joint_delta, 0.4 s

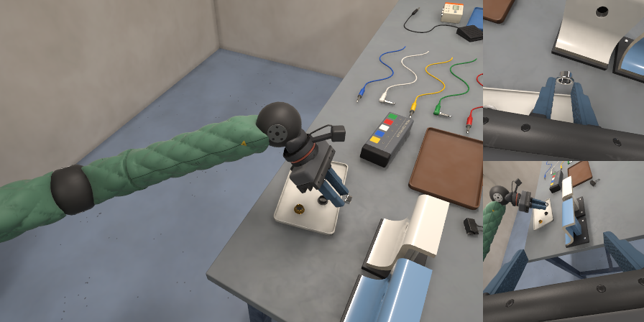R joints -3 53 46 132 -95 83 17, 548 -548 278, 80 36 -49, 24 -93 -29, 110. L joints 65 1 -53 70 -111 71 -24, 919 -277 83, 15 -66 -74, -98 -22 0, 24. Torso joints 562. Camera 477 -422 662, 50 48 -72, 63 -77 -7

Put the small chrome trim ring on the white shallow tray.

R500500500499501500500500 L512558476520486561536476
